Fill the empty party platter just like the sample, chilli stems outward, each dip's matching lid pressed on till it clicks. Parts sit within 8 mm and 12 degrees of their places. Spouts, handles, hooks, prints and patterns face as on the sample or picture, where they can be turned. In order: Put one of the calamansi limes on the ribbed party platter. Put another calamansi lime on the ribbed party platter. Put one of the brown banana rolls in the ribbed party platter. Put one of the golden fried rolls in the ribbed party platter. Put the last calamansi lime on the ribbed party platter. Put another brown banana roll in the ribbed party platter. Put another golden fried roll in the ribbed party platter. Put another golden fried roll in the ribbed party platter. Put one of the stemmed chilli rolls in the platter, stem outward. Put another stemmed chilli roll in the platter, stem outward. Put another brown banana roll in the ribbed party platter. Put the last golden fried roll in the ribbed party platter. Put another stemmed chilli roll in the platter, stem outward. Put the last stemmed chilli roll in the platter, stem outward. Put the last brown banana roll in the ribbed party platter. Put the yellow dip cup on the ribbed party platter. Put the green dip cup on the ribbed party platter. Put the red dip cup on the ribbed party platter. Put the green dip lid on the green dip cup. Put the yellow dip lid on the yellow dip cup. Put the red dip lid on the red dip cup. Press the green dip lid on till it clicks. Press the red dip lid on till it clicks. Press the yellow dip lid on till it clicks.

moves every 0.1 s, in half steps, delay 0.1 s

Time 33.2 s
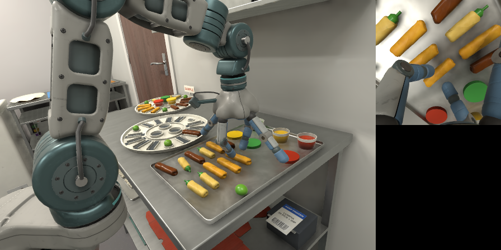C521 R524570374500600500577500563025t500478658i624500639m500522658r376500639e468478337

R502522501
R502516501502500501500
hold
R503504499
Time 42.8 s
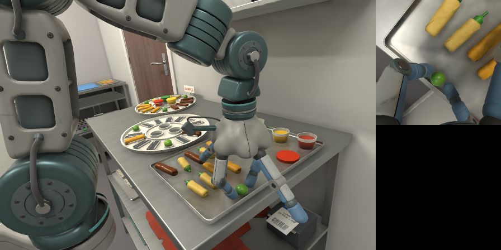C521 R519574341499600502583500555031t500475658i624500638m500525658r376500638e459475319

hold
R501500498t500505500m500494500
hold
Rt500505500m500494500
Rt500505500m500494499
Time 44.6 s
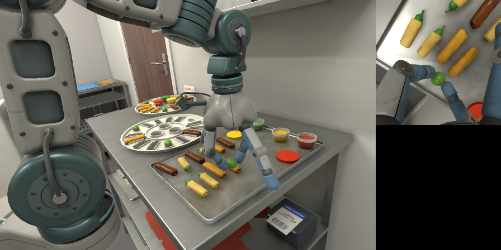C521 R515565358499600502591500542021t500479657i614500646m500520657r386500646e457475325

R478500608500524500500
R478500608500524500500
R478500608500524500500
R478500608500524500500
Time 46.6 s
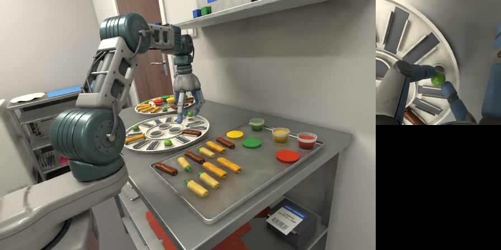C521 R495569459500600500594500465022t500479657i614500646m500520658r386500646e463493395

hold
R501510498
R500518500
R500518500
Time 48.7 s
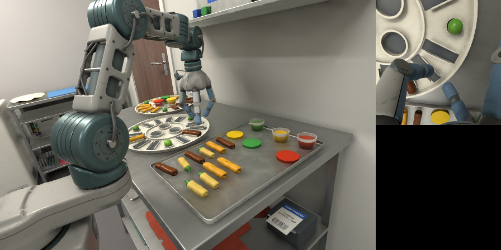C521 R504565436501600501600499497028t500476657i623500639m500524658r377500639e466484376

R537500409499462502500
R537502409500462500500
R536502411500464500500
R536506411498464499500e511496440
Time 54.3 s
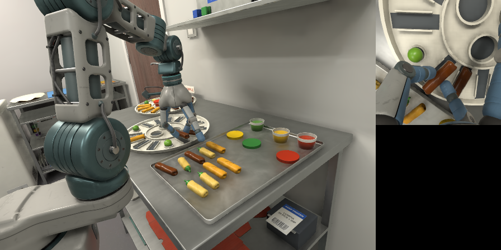C521 R486570413501600499584499554017t500482657i617500643m500518658r382500643e456476354

hold
hold
R500508500499504502500
R502516501499508502500
R501516503500506500500
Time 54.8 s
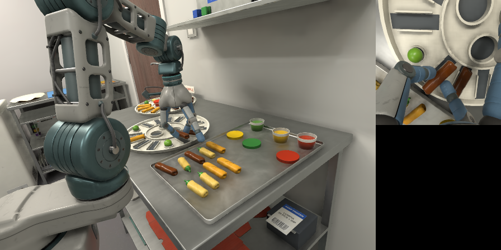C521 R486571413500600499585500552017t500482657i617500643m500518658r382500643e457476355

R500510500
R498506499
R500502500
hold
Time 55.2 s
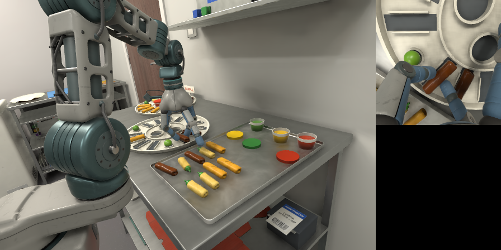C521 R486573413500600499586500550017t500482657i617500643m500518658r382500643e457477356

hold
R500502500t500501500m500498499
Rt500499500m500500501
Rt500498500m500502500
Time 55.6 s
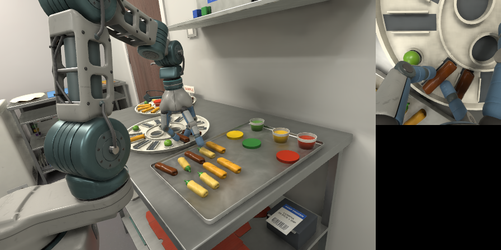C521 R486573413500600499586500550018t500481657i617500643m500518658r382500643e457477356

R501498498t500496500m500504500
R502482497
R507466490t500499500i501500499m500504500r499500499
R523462465i504500497m500502500r496500497
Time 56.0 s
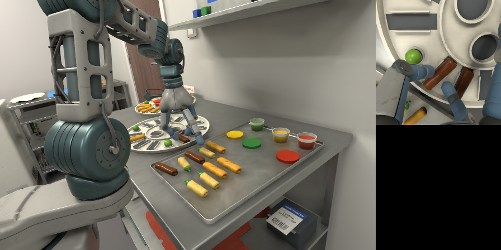C521 R486571413500600499586500551024t500478657i617500643m500521658r382500643e457476355

R541466439i505500497r495500496
R551478421500498500500i504500497r495500496
R554490416500496500500t500499500i503500497
R555498414r498500498
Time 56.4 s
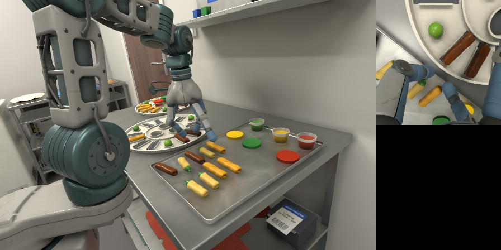C521 R497565397501600500586500552025t500478657i623500640m500522658r377500639e456475343

R555500414500498500500
R555500414500498500500i501500499
R557502415e514502461
R556508417499498502500
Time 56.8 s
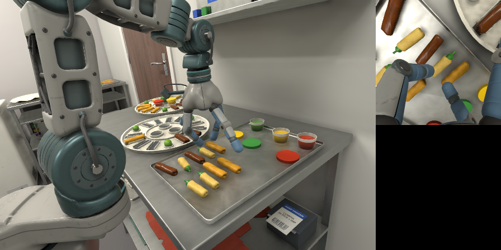C521 R508565379500600500585500553026t500477657i624500638m500522658r376500638e458475334

R550514423500498500500
R535522444
R522524467
R509518487
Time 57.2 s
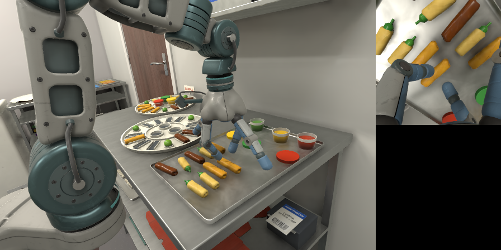C521 R517569367500600501584500554026t500477657i624500638m500522658r376500638e461476330

hold
hold
hold
R503510502502498501500
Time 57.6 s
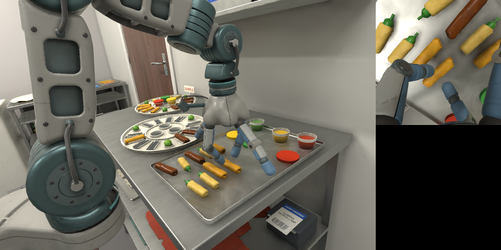C521 R517570366500600500584500554026t500477657i624500638m500522658r376500638e461476330

R502518504503498502500
R503518502505500503500
R502514501
R502508501502500501500
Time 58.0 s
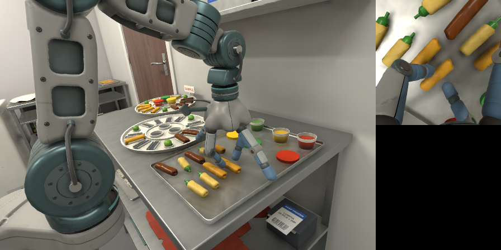C521 R517573367498600503584500554026t500477657i624500638m500522658r376500638e463476331

R502504501
R505500503
R507500504
R507500504
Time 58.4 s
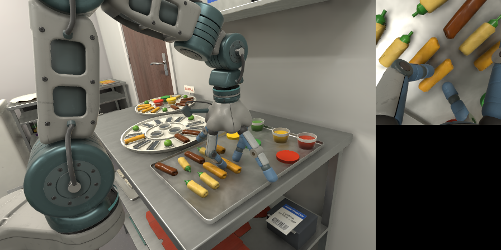C521 R518574368498600503584500555026t500477657i624500638m500522658r376500638e465477331

hold
R500502500
R497506498
hold
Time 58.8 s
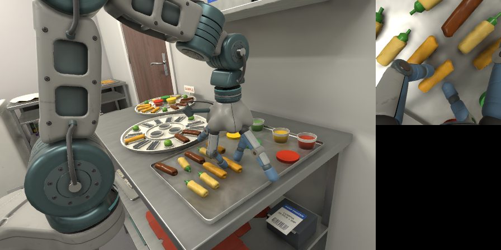C521 R518574368498600503584500555026t500477657i624500638m500522658r376500638e465477332

hold
R498500499
hold
Rt500505500m500494499
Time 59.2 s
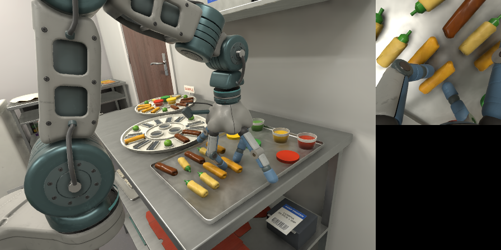C521 R518575367498600503584500555026t500477657i624500638m500522658r376500638e465477331

hold
R497500501t500505500m500494500
Rt500505500m500495500
Rt500501499i499500501m500498499r501500502
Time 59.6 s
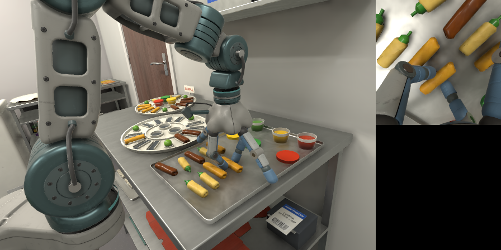C521 R518574367498600503584500555017t500482658i624500638m500518658r376500638e464477331

Ri498500502m500498498r503500503
Ri497500502r504500504
Rt500503499i497500502m500496498r504500504
hold
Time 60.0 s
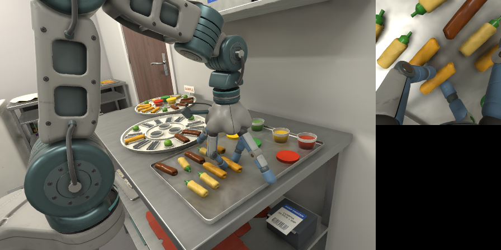C521 R518575367498600503584500555017t500482657i621500641m500518657r380500641e465477331

Ri496500503r501500500
hold
R500496500
R500492500
R498476503500502500500
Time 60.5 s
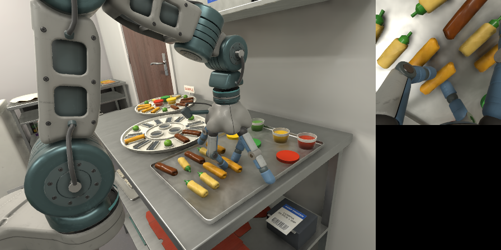C521 R518574367498600503584500555017t500482657i617500643m500518657r380500642e464476331

R490462508500504500500
R465458527500514500500
R437464547498524499500
R421478560497530501500
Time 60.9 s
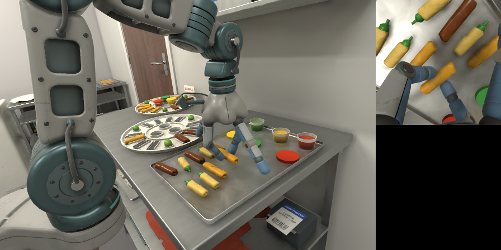C521 R515568370499600503586500550017t500482657i617500643m500518657r380500642e460475330

R417490562497534501500
R417496562499534502500
R416498564500534500500
R414500563500534500500
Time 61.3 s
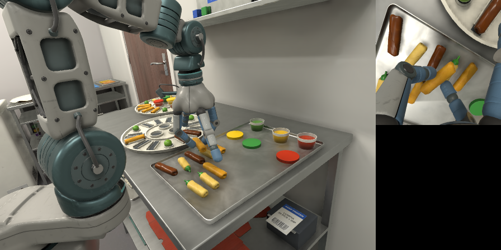C521 R495564384500600502597500526017t500482657i617500643m500518657r380500642e450474333

R416502564499534502500e489502517
R416500564499534502500e494502523
R417500562499534502500
R417506562499534502500
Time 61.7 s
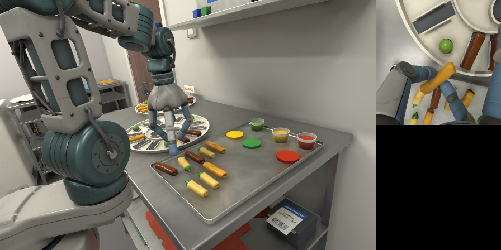C521 R477565398500600501600500501017t500482657i617500643m500518657r380500642e448474337

R422514558499532502500
R442522543499524502500
R466526525500514500500
R486518510
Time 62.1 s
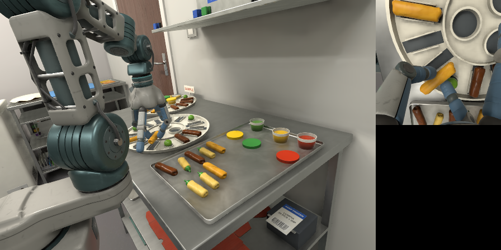C521 R463568409500600499598500480017t500482657i617500643m500518657r380500642e446474345

hold
hold
hold
R502508501502502501500
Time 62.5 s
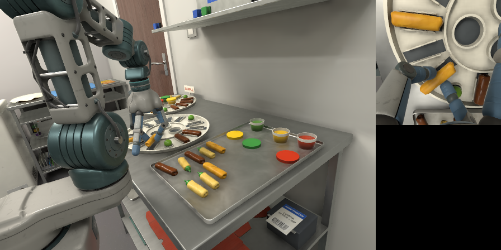C521 R462570409500600500598500479017t500482657i617500643m500518657r380500642e446474346

R502516501500504500500
R503516499500504500500
R502510501
hold
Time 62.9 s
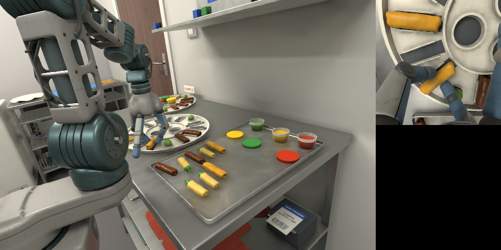C521 R462572410500600500597500477017t500482657i617500643m500518657r380500642e447474347

R500502500
hold
hold
R500502500t500501500m500497499
Rm500499500
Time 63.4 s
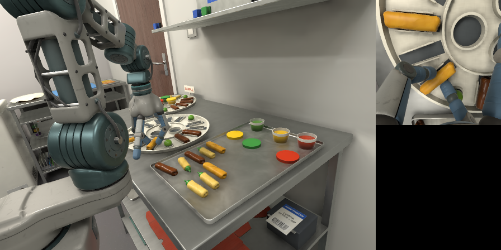C521 R462573410500600500597500477017t500482657i617500643m500518657r380500642e447474347

Rt500499500m500501500
R501498498t500497500m500503500
R502482497500498500500t500496500m500504500
R509466490500496500500i501500499m500503500
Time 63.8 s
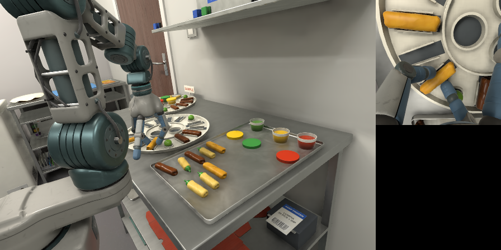C521 R462573409500600500597500477020t500480658i617500643m500520658r380500642e447474346

R530460470500484500500i504500497r498500498
R553466446499474502500i505500496r497500497
R565480433499468502500r496500497
R567492429500464500500i504500497
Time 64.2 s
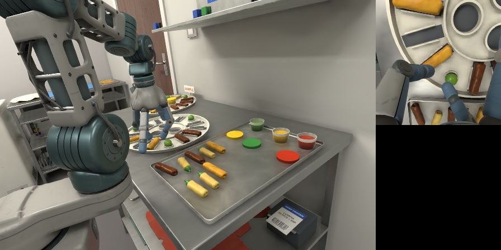C521 R470565401499600500600501491025t500478658i621500641m500522658r379500641e447474337

R567498429498464499500r498500498
R567500429498464499500
R567500429498464499500
R567500429500464500500
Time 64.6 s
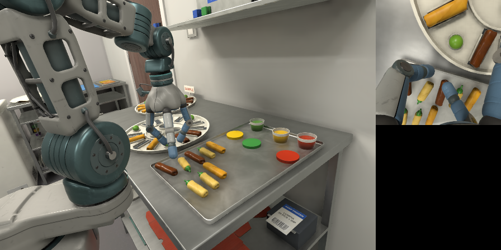C521 R484565387500600500598500517025t500478658i624500638m500522658r376500638e447474329

R567500429500466500500
R569502430498466499500
R567508429498464499500
R564514434501466498500
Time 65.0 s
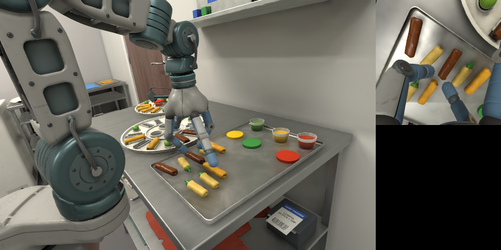C521 R497565373499600500592501539025t500478658i624500638m500522658r376500638e449474326

R547520452501476498500
R526526472498486499500
R512518489498494499500
hold
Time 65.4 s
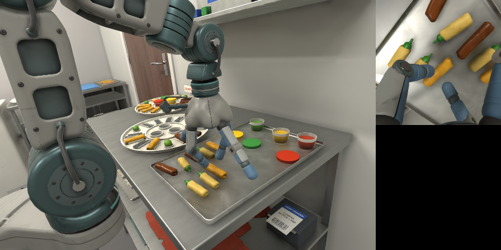C521 R507570362499600500583501556025t500478658i624500638m500522658r376500638e454474325

R500500500
hold
hold
hold
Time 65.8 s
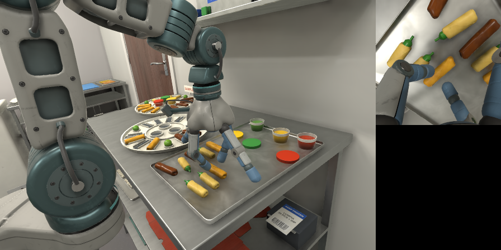C521 R508570362500600500583500556025t500478658i624500638m500522658r376500638e454474325

R501502506
R502504508502500501500
R503508507
R502512501503498502500
R500514500503498502500
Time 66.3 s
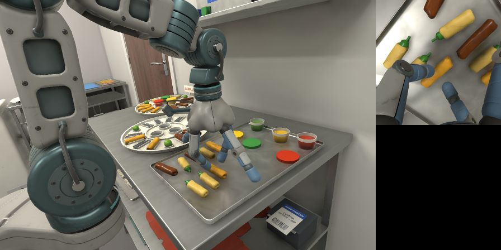C521 R508571363499600501583500556025t500478658i624500638m500522658r376500638e455475326

R498512499503500502500
R500506500
R502502501
R507500504
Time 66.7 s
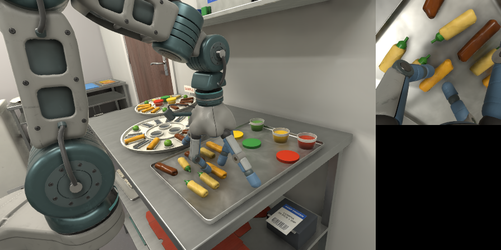C521 R508573363498600503583500556025t500478658i624500638m500522658r376500638e456475326

R508500506
R508500506
R507500504
R505500503
